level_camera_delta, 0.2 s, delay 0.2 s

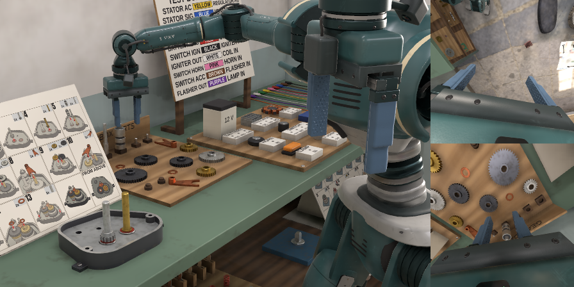R -235 499 1607, -1 100 2, -90 0 -44, 44. L 137 217 626, 0 100 0, 33 0 -95, 110. Base. Camera 635, 0 33 94, 100 0 0

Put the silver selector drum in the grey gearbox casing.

R469507578498510499500
